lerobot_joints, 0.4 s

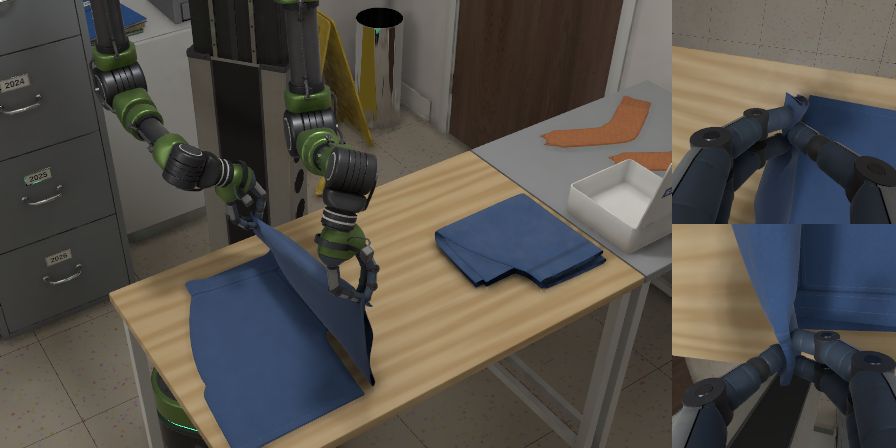R joints -51 -6 98 60 -90 90, 190 144 924, -25 25 -94, 74 -58 -35, 0, tips 0 -5 145, 12 12 147, -12 12 147. L joints 34 4 112 21 -92 111, 458 476 1030, -2 34 -94, 82 -53 -21, 0, tips 0 11 144, 12 -2 146, -12 -2 146. Torso joints 767. Base. Camera 1635 847 2158, -74 -26 -62, -33 94 -1
{"right_j1.pos": -51.0, "right_j2.pos": -5.8, "right_j3.pos": 98.1, "right_j4.pos": 60.4, "right_j5.pos": -89.8, "right_j6.pos": 89.8, "right_grip.pos": 0, "right_thumb_x.pos": 0.0, "right_thumb_y.pos": -5.5, "right_thumb_z.pos": 145.3, "right_index_x.pos": 11.5, "right_index_y.pos": 12.2, "right_index_z.pos": 146.9, "right_middle_x.pos": -11.5, "right_middle_y.pos": 11.8, "right_middle_z.pos": 147.0, "left_j1.pos": 33.7, "left_j2.pos": 4.2, "left_j3.pos": 112.2, "left_j4.pos": 20.5, "left_j5.pos": -92.3, "left_j6.pos": 111.4, "left_grip.pos": 0, "left_thumb_x.pos": 0.0, "left_thumb_y.pos": 10.7, "left_thumb_z.pos": 143.6, "left_index_x.pos": 11.5, "left_index_y.pos": -1.9, "left_index_z.pos": 145.7, "left_middle_x.pos": -11.5, "left_middle_y.pos": -2.0, "left_middle_z.pos": 145.7, "t1.pos": 767.5, "forward.pos": 0.0, "left.pos": 0.0, "turn_left.pos": 0.0}

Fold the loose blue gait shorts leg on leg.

{"right_j1.pos": -46.6, "right_j2.pos": -5.5, "right_j3.pos": 95.2, "right_j4.pos": 62.5, "right_j5.pos": -92.2, "right_j6.pos": 85.4, "right_grip.pos": 0, "right_thumb_x.pos": 0.0, "right_thumb_y.pos": 20.7, "right_thumb_z.pos": 129.5, "right_index_x.pos": 11.5, "right_index_y.pos": -9.5, "right_index_z.pos": 136.8, "right_middle_x.pos": -11.5, "right_middle_y.pos": -8.6, "right_middle_z.pos": 137.3, "left_j1.pos": 28.0, "left_j2.pos": 4.6, "left_j3.pos": 108.1, "left_j4.pos": 16.8, "left_j5.pos": -86.0, "left_j6.pos": 113.9, "left_grip.pos": 0, "left_thumb_x.pos": 0.0, "left_thumb_y.pos": -9.9, "left_thumb_z.pos": 132.9, "left_index_x.pos": 11.5, "left_index_y.pos": 15.3, "left_index_z.pos": 136.3, "left_middle_x.pos": -11.5, "left_middle_y.pos": 15.1, "left_middle_z.pos": 136.4, "t1.pos": 767.5, "forward.pos": 0.2, "left.pos": 0.1, "turn_left.pos": 0.0}
